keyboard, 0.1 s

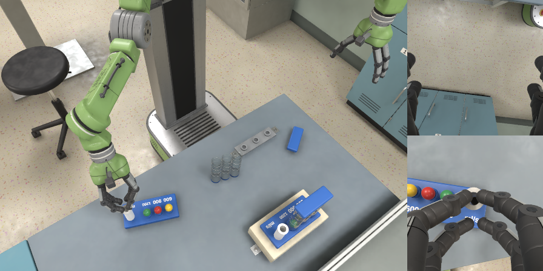R -214 775 302, 19 88 -44, -92 -1 -40, 4, tips 19 -10 146, 18 9 146, -18 10 146, -18 -9 146. L 470 660 705, 0 100 -4, -64 3 76, 126, tips 18 74 147, 18 -74 147, -18 -74 147, -18 74 147. Camera 867, 0 83 56, 100 0 0

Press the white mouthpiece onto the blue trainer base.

R> f7 w2
